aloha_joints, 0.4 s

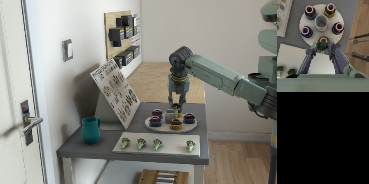R joints -84 102 63 113 48 90 43, 603 63 133, 6 -46 -89, -99 -14 0, 31. Torso joints 533. Base. Camera 647 1368 545, 9 -96 -26, -100 -8 -3
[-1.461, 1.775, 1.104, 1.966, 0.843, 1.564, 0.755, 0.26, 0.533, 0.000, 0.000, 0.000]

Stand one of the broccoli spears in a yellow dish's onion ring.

[-1.474, 1.636, 1.106, 2.254, 0.844, 1.087, 0.458, 0.18, 0.534, 0.000, 0.000, 0.000]
